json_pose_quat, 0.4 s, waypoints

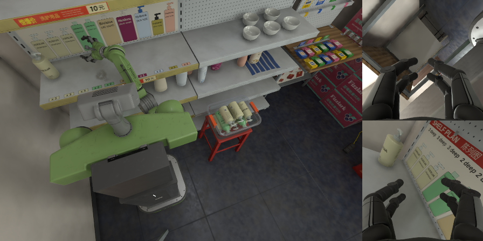R 669 126 1195, 71 67 -21, 61 -44 66, 78, tips 18 -47 146, 18 47 146, -18 46 146, -18 -47 147. L -66 235 467, -97 14 -19, 4 -71 -71, 20, tips 18 18 146, 18 -18 147, -18 -18 147, -18 18 147. Base. Camera -298 -112 1863, 44 -16 -88, -34 -94 0
{"right": {"position": [0.669, 0.126, 1.195], "rotation": [0.003, -0.572, -0.528, -0.628], "gripper": 0.078, "thumb": [0.018, -0.047, 0.146], "index": [0.018, 0.047, 0.146], "middle": [-0.018, 0.046, 0.146], "ring": [-0.018, -0.047, 0.147]}, "left": {"position": [-0.066, 0.235, 0.467], "rotation": [0.290, -0.729, -0.250, 0.567], "gripper": 0.020, "thumb": [0.018, 0.018, 0.146], "index": [0.018, -0.018, 0.147], "middle": [-0.018, -0.018, 0.147], "ring": [-0.018, 0.018, 0.147]}, "base": [0.000, 0.000, 0.000]}

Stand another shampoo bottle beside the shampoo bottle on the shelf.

{"right": {"position": [0.685, -0.030, 1.212], "rotation": [-0.208, -0.521, -0.594, -0.577], "middle": [-0.018, 0.047, 0.146], "ring": [-0.018, -0.048, 0.147]}, "left": {"rotation": [0.289, -0.730, -0.249, 0.567], "gripper": 0.019, "index": [0.018, -0.017, 0.146], "ring": [-0.018, 0.018, 0.146]}}
